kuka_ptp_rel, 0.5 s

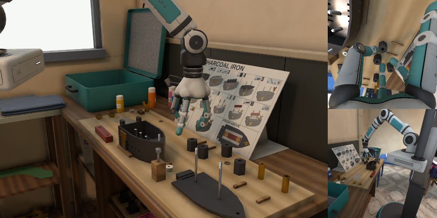R joints 1 49 89 0 42 11, 651 -10 109, 0 0 -100, 98 -21 0, 40, tips 0 -28 147, 111 -36 131, 16 23 147, -16 23 147, -109 -35 133. Torso joints 768. Base. Camera 473 -900 428, 10 95 -29, 99 -10 -1

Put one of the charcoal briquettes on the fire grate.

PTP_REL {A1 -0.01, A2 5.69, A3 -2.04, A4 -0.08, A5 -3.58, A6 0.60}
GRIP(40.6)
